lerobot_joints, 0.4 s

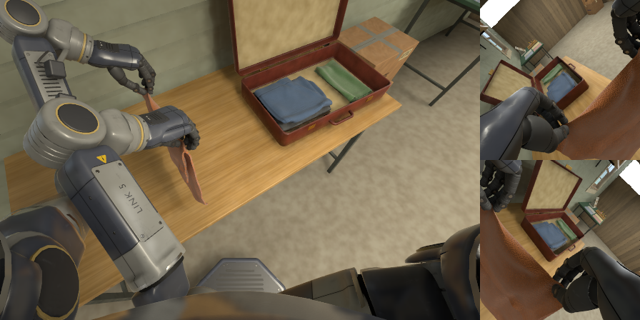R joints 85 -66 -127 73 -96 -98 63, 379 142 1213, 10 -8 -99, 79 -60 13, 0, tips 17 45 122, 22 61 126, 4 59 125, -13 54 122, -27 56 109. L joints 25 53 -4 74 55 -114 -60, 540 250 1216, 5 -14 -99, -37 92 -15, 0, tips 17 -43 123, 21 -58 126, 3 -55 125, -13 -50 122, -27 -52 109. Torso joints 781. Base. Head 0 60. Camera 99 5 1625, 50 0 -87, 0 -100 0
{"right_j1.pos": 84.7, "right_j2.pos": -66.2, "right_j3.pos": -127.4, "right_j4.pos": 73.2, "right_j5.pos": -96.3, "right_j6.pos": -98.5, "right_j7.pos": 62.9, "right_grip.pos": 0, "right_thumb_x.pos": 16.9, "right_thumb_y.pos": 45.1, "right_thumb_z.pos": 121.7, "right_index_x.pos": 22.2, "right_index_y.pos": 60.6, "right_index_z.pos": 125.7, "right_middle_x.pos": 3.8, "right_middle_y.pos": 59.4, "right_middle_z.pos": 125.1, "right_ring_x.pos": -12.9, "right_ring_y.pos": 53.6, "right_ring_z.pos": 121.8, "right_little_x.pos": -27.1, "right_little_y.pos": 55.8, "right_little_z.pos": 108.8, "left_j1.pos": 24.9, "left_j2.pos": 53.5, "left_j3.pos": -3.9, "left_j4.pos": 74.4, "left_j5.pos": 55.1, "left_j6.pos": -114.4, "left_j7.pos": -60.3, "left_grip.pos": 0, "left_thumb_x.pos": 17.0, "left_thumb_y.pos": -43.1, "left_thumb_z.pos": 122.6, "left_index_x.pos": 20.8, "left_index_y.pos": -57.6, "left_index_z.pos": 125.8, "left_middle_x.pos": 3.5, "left_middle_y.pos": -54.9, "left_middle_z.pos": 124.8, "left_ring_x.pos": -12.5, "left_ring_y.pos": -49.9, "left_ring_z.pos": 121.8, "left_little_x.pos": -27.1, "left_little_y.pos": -51.7, "left_little_z.pos": 109.4, "t1.pos": 781.3, "forward.pos": 0.0, "left.pos": 0.0, "turn_left.pos": 0.0, "pan.pos": 0.1, "tilt.pos": 60.1}

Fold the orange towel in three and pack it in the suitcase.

{"right_j1.pos": 84.6, "right_j2.pos": -66.2, "right_j3.pos": -127.5, "right_j4.pos": 73.2, "right_j5.pos": -96.3, "right_j6.pos": -98.5, "right_j7.pos": 62.9, "right_grip.pos": 0, "right_thumb_x.pos": 18.5, "right_thumb_y.pos": 65.4, "right_thumb_z.pos": 111.6, "right_index_x.pos": 19.9, "right_index_y.pos": 44.0, "right_index_z.pos": 119.2, "right_middle_x.pos": 4.4, "right_middle_y.pos": 51.9, "right_middle_z.pos": 121.8, "right_ring_x.pos": -12.9, "right_ring_y.pos": 54.0, "right_ring_z.pos": 121.8, "right_little_x.pos": -27.0, "right_little_y.pos": 56.3, "right_little_z.pos": 108.8, "left_j1.pos": 24.9, "left_j2.pos": 53.5, "left_j3.pos": -3.9, "left_j4.pos": 74.5, "left_j5.pos": 55.1, "left_j6.pos": -114.5, "left_j7.pos": -60.2, "left_grip.pos": 0, "left_thumb_x.pos": 18.4, "left_thumb_y.pos": -65.6, "left_thumb_z.pos": 111.3, "left_index_x.pos": 19.6, "left_index_y.pos": -40.2, "left_index_z.pos": 118.5, "left_middle_x.pos": 4.3, "left_middle_y.pos": -47.9, "left_middle_z.pos": 121.4, "left_ring_x.pos": -12.5, "left_ring_y.pos": -49.8, "left_ring_z.pos": 121.8, "left_little_x.pos": -27.2, "left_little_y.pos": -51.6, "left_little_z.pos": 109.4, "t1.pos": 781.3, "forward.pos": 48.8, "left.pos": -53.3, "turn_left.pos": -0.5, "pan.pos": 0.1, "tilt.pos": 60.1}
